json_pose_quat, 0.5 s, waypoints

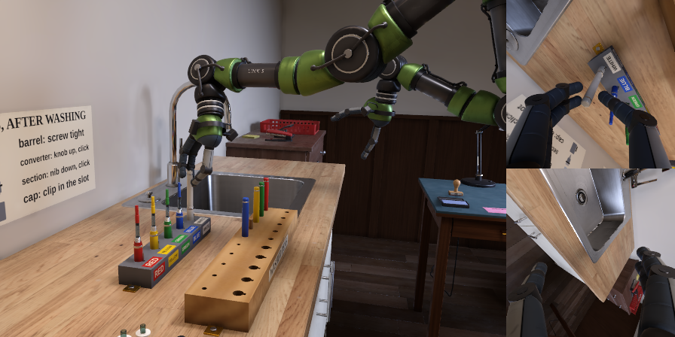R 393 -339 201, 67 -27 -70, 64 -27 72, 126, tips 0 -75 146, 12 74 147, -12 74 147. L 718 122 143, 35 -1 -94, -73 62 -27, 22, tips 0 20 145, 12 -20 147, -12 -19 146. Base. Camera 306 1034 365, 27 -94 -20, -96 -28 2
{"right": {"position": [0.393, -0.339, 0.201], "rotation": [0.322, 0.765, 0.513, 0.219], "gripper": 0.126, "thumb": [0.000, -0.075, 0.146], "index": [0.012, 0.074, 0.147], "middle": [-0.012, 0.074, 0.147]}, "left": {"position": [0.718, 0.122, 0.143], "rotation": [0.157, -0.426, 0.887, -0.080], "gripper": 0.022, "thumb": [0.000, 0.020, 0.145], "index": [0.012, -0.020, 0.147], "middle": [-0.012, -0.019, 0.146]}, "base": [0.000, 0.000, 0.000]}

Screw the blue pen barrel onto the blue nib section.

{"left": {"position": [0.718, 0.119, 0.143], "rotation": [0.138, -0.836, 0.528, -0.045], "index": [0.012, -0.019, 0.147], "middle": [-0.012, -0.020, 0.146]}}
